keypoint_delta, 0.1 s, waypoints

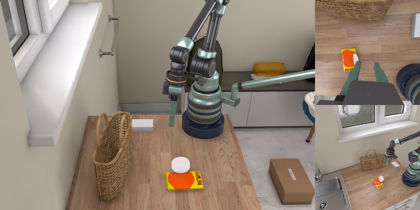R 52 700 1000, -7 99 -11, 11 12 99, 32. Camera 881, 0 54 84, 100 0 0

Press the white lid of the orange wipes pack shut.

R512557479523508523508498524
